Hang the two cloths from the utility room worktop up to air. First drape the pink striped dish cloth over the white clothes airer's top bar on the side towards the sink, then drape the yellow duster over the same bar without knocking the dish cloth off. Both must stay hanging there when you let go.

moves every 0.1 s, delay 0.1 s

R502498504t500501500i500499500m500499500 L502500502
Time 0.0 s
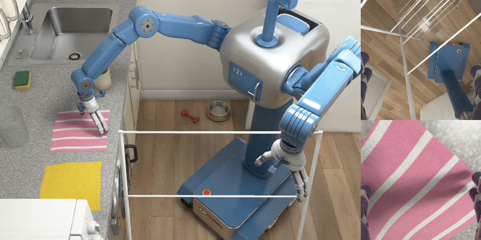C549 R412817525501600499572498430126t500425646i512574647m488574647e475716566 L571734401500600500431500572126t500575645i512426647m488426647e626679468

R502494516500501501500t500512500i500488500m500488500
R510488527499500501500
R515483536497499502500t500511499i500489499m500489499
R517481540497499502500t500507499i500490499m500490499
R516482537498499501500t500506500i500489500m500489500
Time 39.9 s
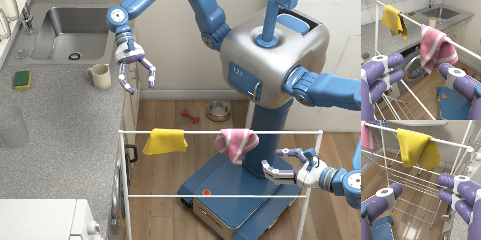C549 R472721480533553422409498459046t500468645i512531646m488531647e515675584 L567723408431537563568502573046t500532646i512469647m488469647e646700448

hold
hold
hold
hold
hold
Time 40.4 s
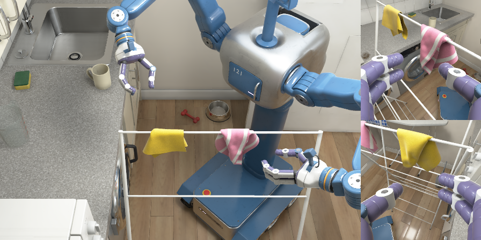C549 R472722480533553422409498459046t500468645i512531646m488531647e515675584 L567723408431537563568502573046t500532646i512469647m488469647e646700448

hold
hold
hold
hold
hold
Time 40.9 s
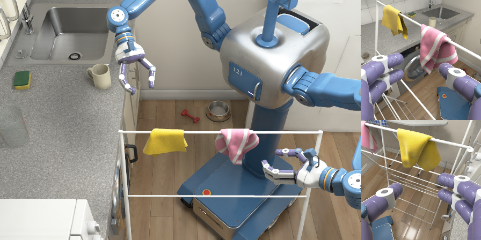C549 R472722480533553422409498459046t500468645i512531646m488531647e515675584 L567723408431537563568502573046t500532646i512469647m488469647e646700448

hold
hold
hold
hold
hold
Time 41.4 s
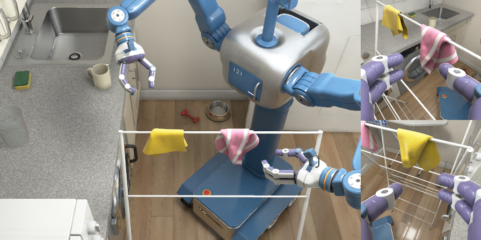C549 R472722480533553422409498459046t500468645i512531646m488531647e515675584 L567723408431537563568502573046t500532646i512469647m488469647e646700448

done
